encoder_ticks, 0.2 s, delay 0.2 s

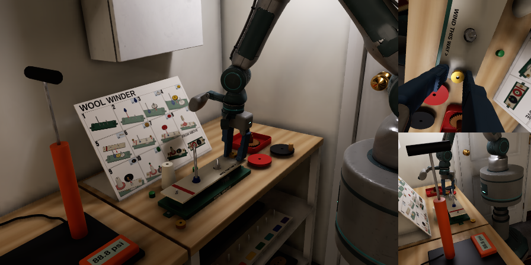R joints -18 30 123 -7 20 110, 486 138 63, 13 0 -99, 99 8 13, 34. Torso joints 150. Base. Camera -129 870 517, 66 -65 -37, -71 -70 -6
1843,2392,3446,1972,2273,3297,34,150,0,0,2048

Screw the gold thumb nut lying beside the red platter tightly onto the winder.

1863,2396,3441,2164,2291,2558,34,150,0,0,2048
